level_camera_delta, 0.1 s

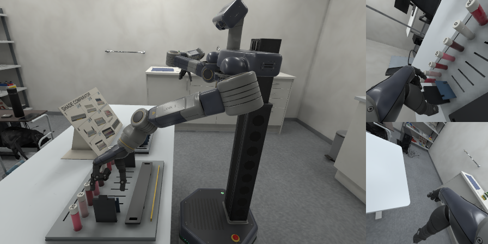R 31 284 1626, 0 100 0, -78 0 63, 96, tips 15 -12 123, 21 106 124, 4 106 125, -13 107 122, -28 104 102. L -222 428 481, 1 90 -43, 100 0 3, 52, tips 15 -1 125, 15 -92 126, 6 -44 74, -10 -41 66, -21 -39 59. Base. Camera 550, 1 38 92, 100 -4 0

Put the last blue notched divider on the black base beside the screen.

R500500500t500500500 L500512501500500500499t500501500i500500500m500500499r500500500l500500499 B500500500
